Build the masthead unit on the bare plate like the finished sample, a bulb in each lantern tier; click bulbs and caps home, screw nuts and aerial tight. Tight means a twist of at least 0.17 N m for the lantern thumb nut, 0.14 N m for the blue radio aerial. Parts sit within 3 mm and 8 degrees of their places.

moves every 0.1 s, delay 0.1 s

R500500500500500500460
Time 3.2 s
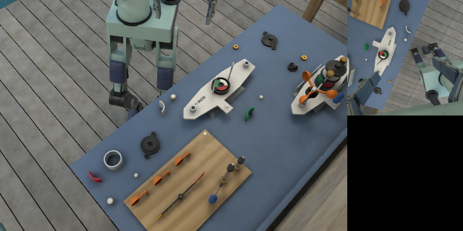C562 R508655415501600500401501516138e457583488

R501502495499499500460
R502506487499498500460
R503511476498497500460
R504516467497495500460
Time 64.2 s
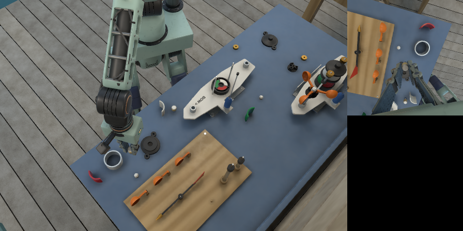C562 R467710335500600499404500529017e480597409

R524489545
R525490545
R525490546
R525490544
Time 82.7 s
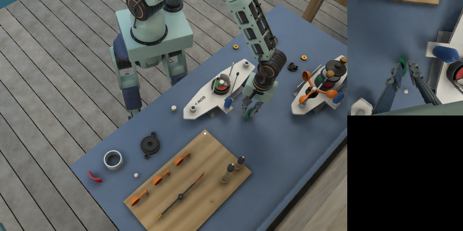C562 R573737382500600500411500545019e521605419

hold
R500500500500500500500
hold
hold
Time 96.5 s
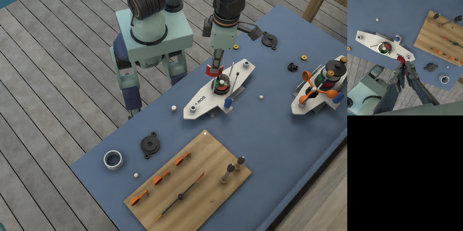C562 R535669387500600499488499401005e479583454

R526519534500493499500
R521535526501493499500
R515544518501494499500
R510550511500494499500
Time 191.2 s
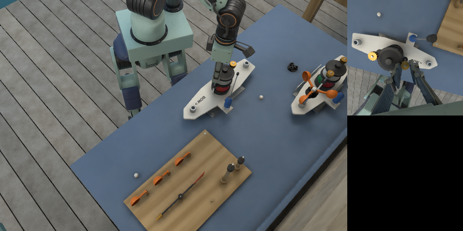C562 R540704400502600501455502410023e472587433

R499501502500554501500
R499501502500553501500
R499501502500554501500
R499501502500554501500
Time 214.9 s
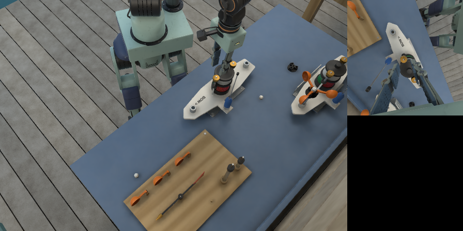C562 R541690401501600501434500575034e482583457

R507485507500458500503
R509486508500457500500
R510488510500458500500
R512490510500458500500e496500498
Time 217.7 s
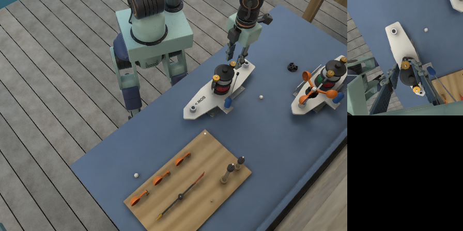C562 R556704416501600501558500418037e488585445

R500501500
R500501500500504500500
R500501500500522500500
R500501500500541500500
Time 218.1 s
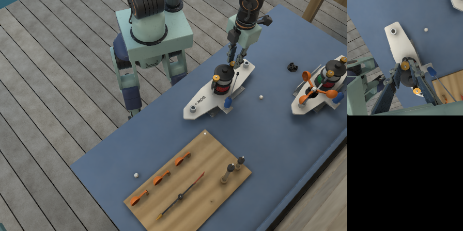C562 R556705416501600501552500414024e488585444

R500501500500549500500
R500500500500551500500
R500500500500552500500
R500500501500553500500
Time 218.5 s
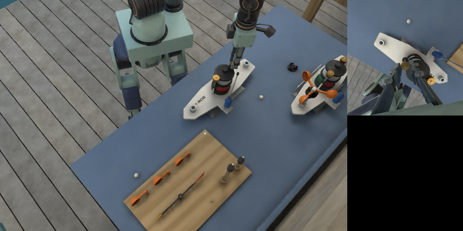C562 R557705416501600501481501402023e489585445

R500500501500553500500
R500500501500552500500
R500500501500553500500
R500500501501553499500
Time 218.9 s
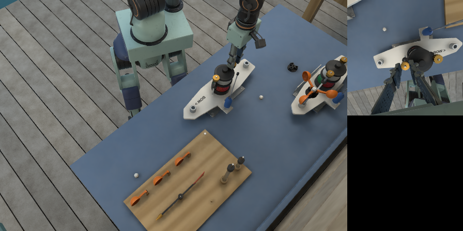C562 R556705416500600501417501444024e489585446

R501500501501553499500
R501500501500553500500
R501500500500554500500
R501500500500553500500
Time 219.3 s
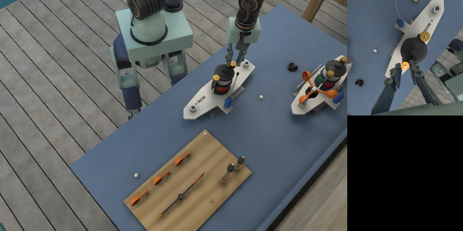C562 R556705416501600501402500519024e489585446

R500500500500552500500
R500500500500550500500
R500500500500532499500
R500500500500512500500
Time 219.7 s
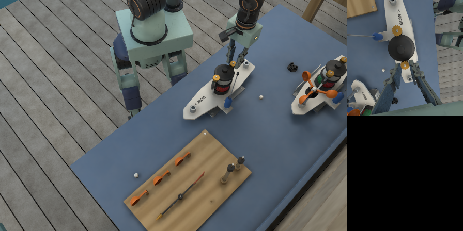C562 R557705416501600501439500579024e489585447

hold
hold
R499500500500510500500
R499500500500518500500
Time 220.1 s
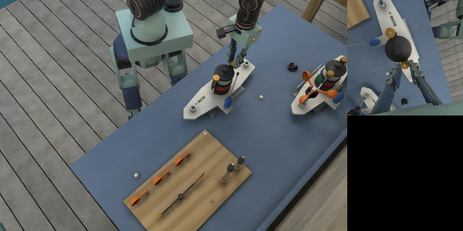C562 R557705416501600501444500583023e490585447

R500500500500513500500
hold
R500500500500502500500
hold
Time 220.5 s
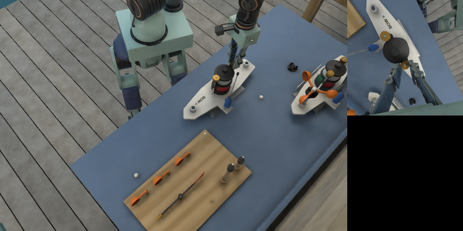C562 R556705416501600501456500590023e490585447

R500500500500501500510
R500499500
hold
hold
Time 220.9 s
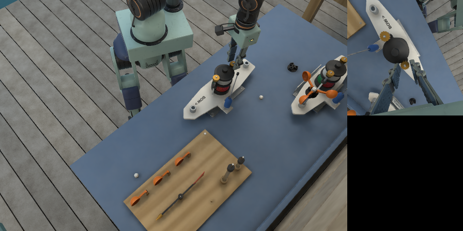C562 R556705416501600501457500590034e490585447

hold
hold
R500494500
R501487499
R506482491500499501500
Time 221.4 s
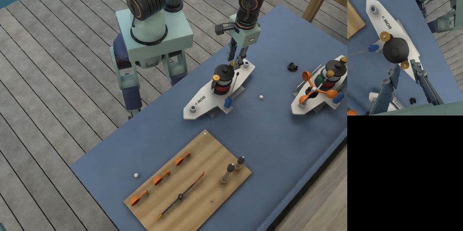C562 R556703416501600501457500590033e488584448

R514481480499498503500
R522487469498496505500
R526494461497495505500
R523498456497496504500
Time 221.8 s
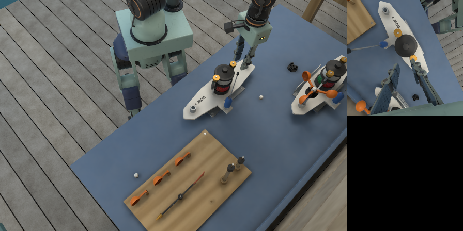C562 R563696406496600499453499588033e496587439

R518499453497496504517
R512500451497495504500
R507500450497495504500
R503499449496495504500
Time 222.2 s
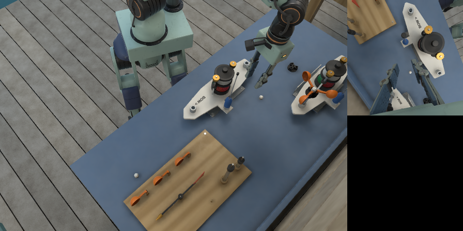C562 R570696384489599495447499585050e506594427

R500500451496495504500
R498501450496496504500
R497502449496496503500
R495505450496495503500
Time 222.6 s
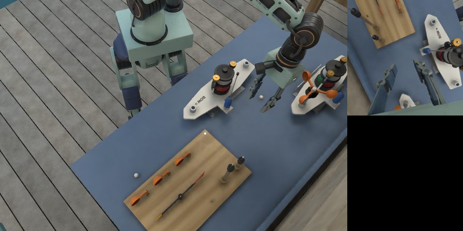C562 R569696362483598489441499581050e512601417

R494509452496495504500
R493517454496495504500
R491523459496496504500
R490526468496496503500
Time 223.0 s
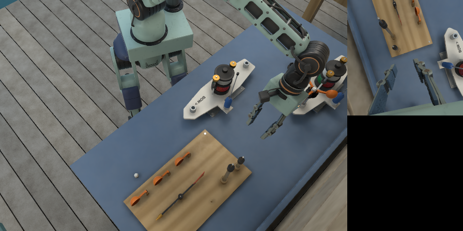C562 R566702341478596483436499577050e517611408

R491526477496496502500
R493522487497497501500
R495517493498498501500
R498508497
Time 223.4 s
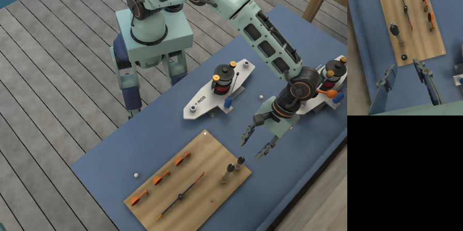C562 R562713333476595478432500573050e519614405

hold
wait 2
R500500500
R498503499500500500483
R495508497
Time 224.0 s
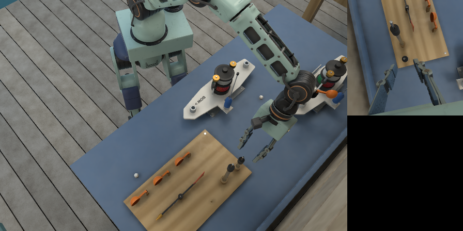C562 R562714332476594477432500573050e519614404

R494513496e498504493
R494516495
R495516495
R495515495
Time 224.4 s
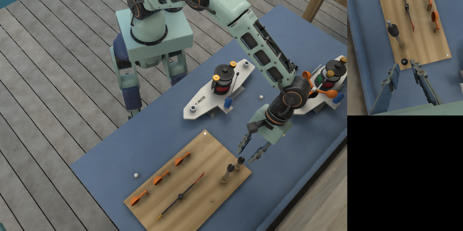C562 R559720330476594477432500573033e518617402

R496513496
R497510497
R498505498
R499502499
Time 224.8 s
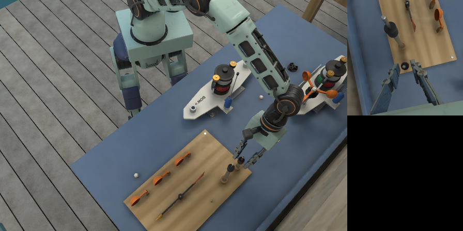C562 R558725329476594477432500573033e519618400

hold
R500500500500500501467
hold
R500501500500500500500
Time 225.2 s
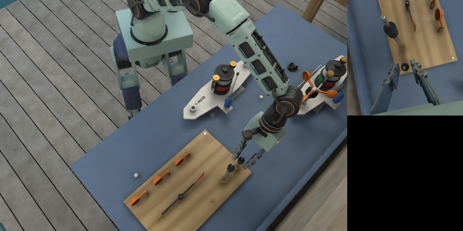C562 R557725328475594477432500573029e519619400

hold
hold
hold
hold
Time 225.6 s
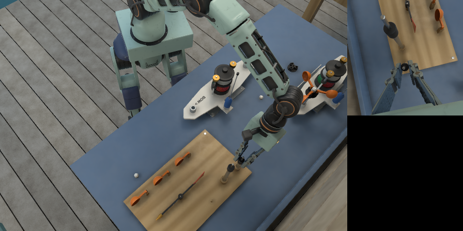C562 R557725328475594477432500573019e519619400

hold
R500494500
R500487500
R500480500
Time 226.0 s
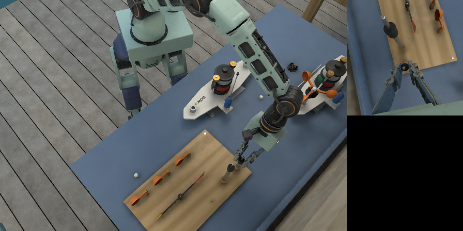C562 R557725328475594477432500573019e519618400

R500476501
R497471503
R494466507
R486465517
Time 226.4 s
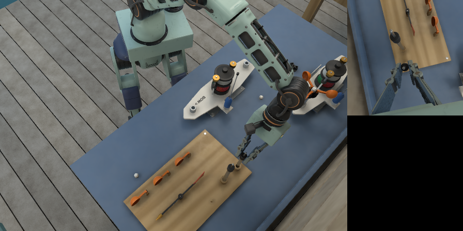C562 R557714329476594477432500573019e516614403

R479468527
R474477535
R471486540e473471530
R470493541
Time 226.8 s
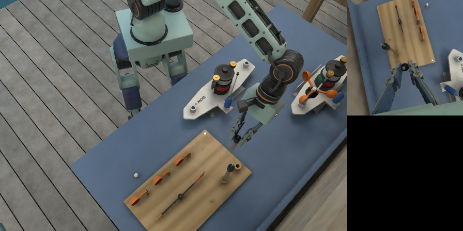C562 R547700342476594476432501573019e504597418

R470497541
R470501541
R469503541
R470505541
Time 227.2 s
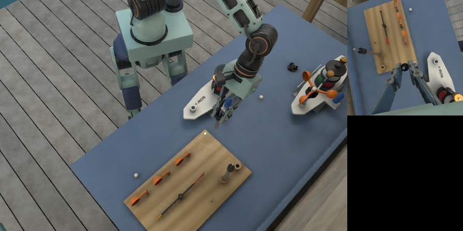C562 R534699361476594476432501573019e494589433

R470507541
R474508536
R479509529
R486511519
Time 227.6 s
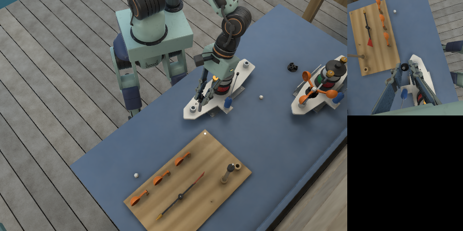C562 R522702378476594477432501573019e486585445

R492511511
R497507505
hold
hold
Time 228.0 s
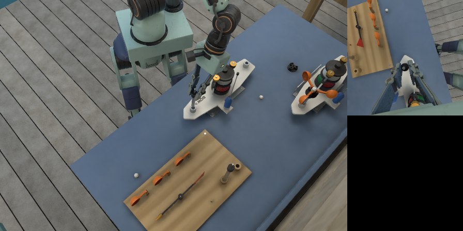C562 R519706382476594477432500573019e486584446

hold
R501504500
R502508500
R501508500
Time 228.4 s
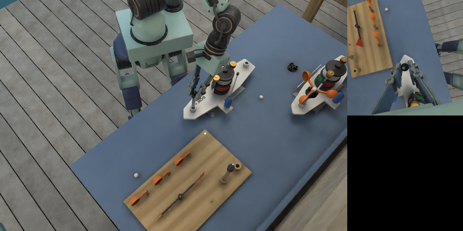C562 R520707382475594477432500573019e486585445

R501506501
R500505501
R500506500
R500510500
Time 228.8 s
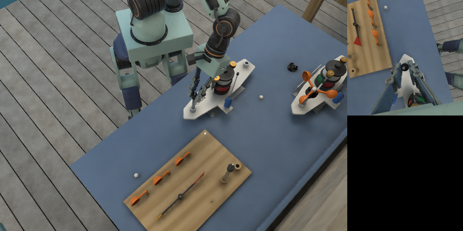C562 R520710382475594477432500573019e488585443

R500514500
R500511500
R500506500
R500502500
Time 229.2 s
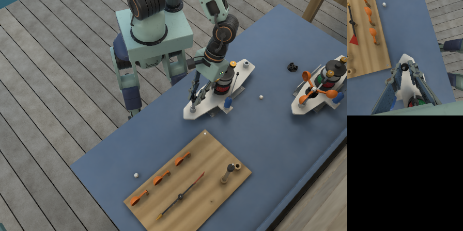C562 R520715382475594477432500573019e490586440

R500501500
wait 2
R500501500500500500511
R500500500
hold
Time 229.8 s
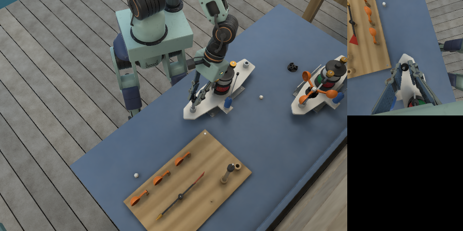C562 R520715382475594477432500573022e490586440

hold
hold
hold
hold
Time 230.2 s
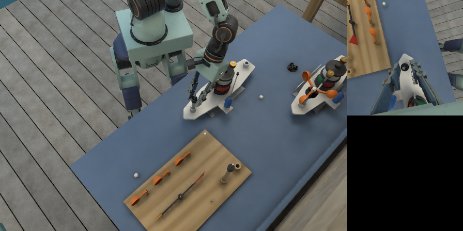C562 R520715382475594477432500573030e490586440

hold
hold
hold
hold
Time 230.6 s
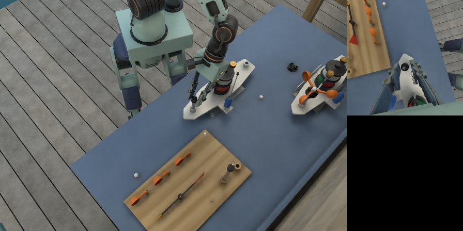C562 R520715382475594477432500573030e490586440

R502494502
R504487504
R506482506
R507479507
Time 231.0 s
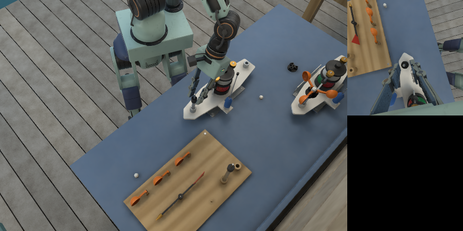C562 R521711383475594477432500573030e489585442

R510473509501500499500
R513469514502500498500
R522472524502500498500
R531479533502500498500
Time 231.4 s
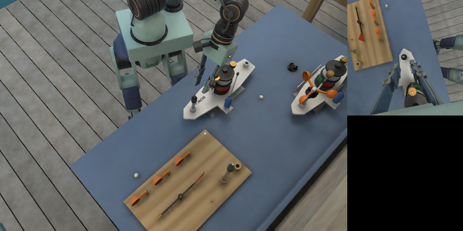C562 R528698390478595479432500573030e484584451

R537488537502500498500
R539496538503500498500
R541500535503501497500
R544500531503501497540
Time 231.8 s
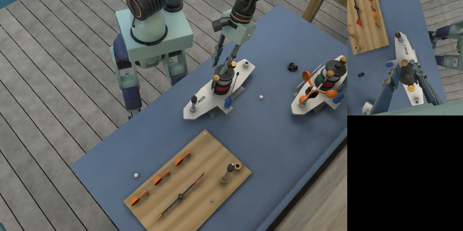C562 R545694406481597482432501573030e487584451

R546500528503500497500
R549500526503500497500
R550499524503500497500
R551499523503500497500
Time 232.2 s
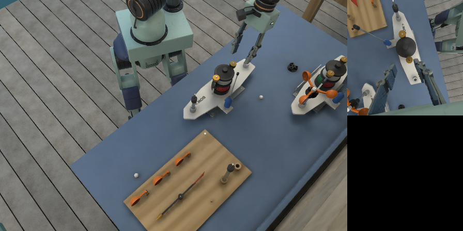C562 R566694418485598486432500574066e499587444

R552499522503500496500
R552500520503500496500
R552500519503500497500
R552501519503500497500
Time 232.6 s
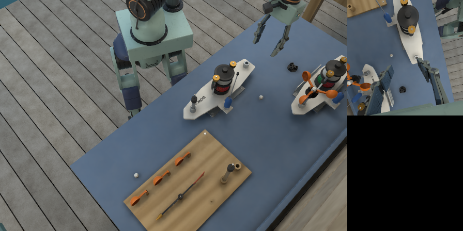C562 R586694426488599490433500574070e510592440

R552505519502499496500
R551510518502499496500e537525494
R549517517503500496500
R546524515503500496500
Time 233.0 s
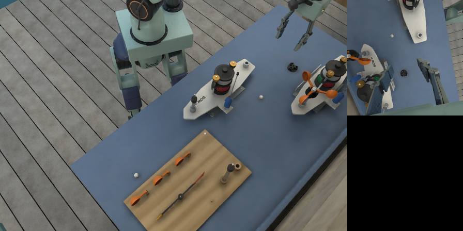C562 R612698435492600494432499574070e531605436

R540532514502500496500
R534539512502500496500
R527546509503500496500
R519549506503500496500
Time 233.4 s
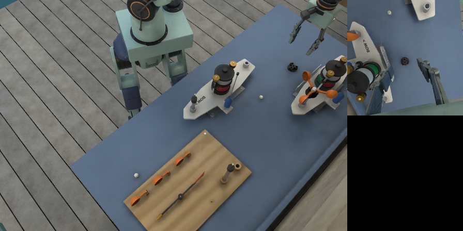C562 R627715440496600498433499574070e545619437

R512546503
R506540502501500497500e509516493
R503530500502500497500
R501520499
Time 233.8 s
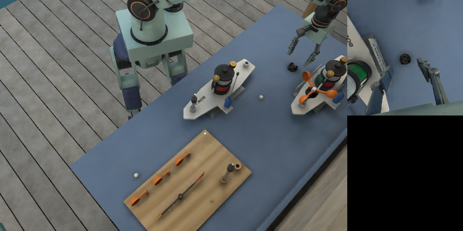C562 R631733441500600500433499574070e550627435

R500510500
hold
hold
hold
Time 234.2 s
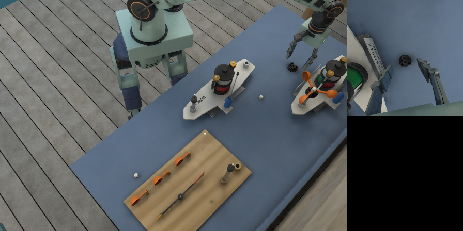C562 R631735441500600501433500574070e550628434

R499508500500502500485
R499516500500504500500
R499518500
R500514500500501500500
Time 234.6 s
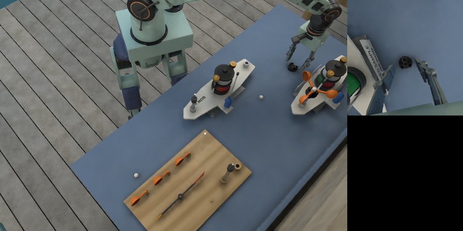C562 R630740441500600501435500576056e551630434

R500510500
R500507500
R500504500
hold
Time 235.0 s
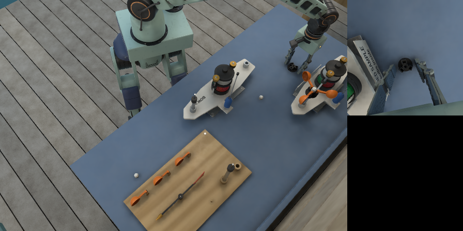C562 R630744441500600501436500577055e552632434

R500500500
R500500500500500500474
hold
hold
hold
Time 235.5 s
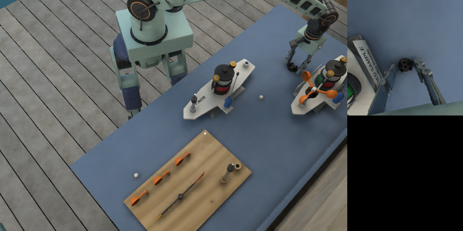C562 R630744441500600501436500577040e552632434

hold
hold
hold
hold
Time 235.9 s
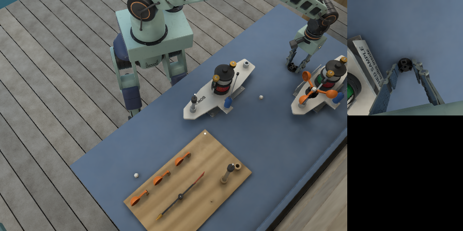C562 R630744441500600501436500577039e552632434

R499492500
R498481500
R496468498
R493461497
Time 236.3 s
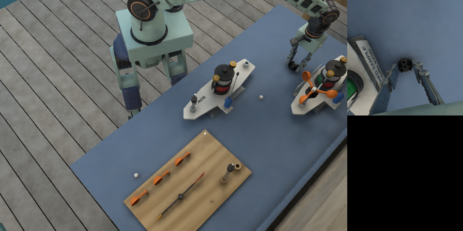C562 R630738441500600501436500577039e550627435

R486457495
R479455492500499501500e475470494
R472457489
R466461486
